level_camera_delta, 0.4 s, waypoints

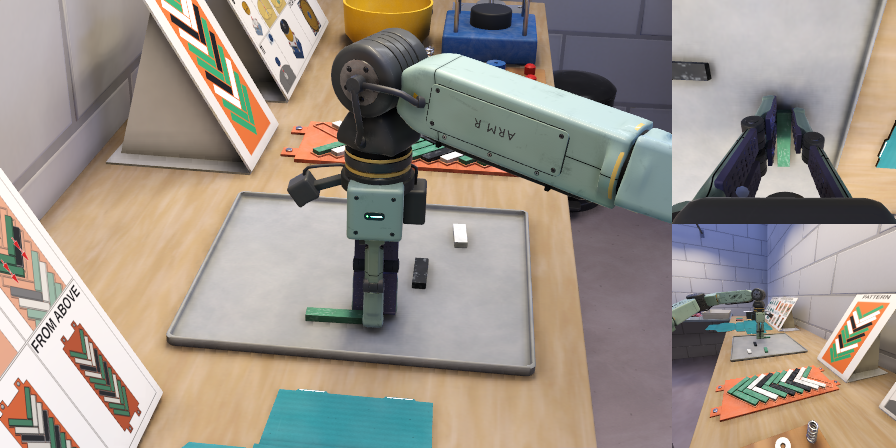R 43 561 906, 0 100 0, -9 0 -100, 15. Base. Camera 586, 0 46 89, 100 -1 0

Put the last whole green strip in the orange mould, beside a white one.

R500487501500501500486
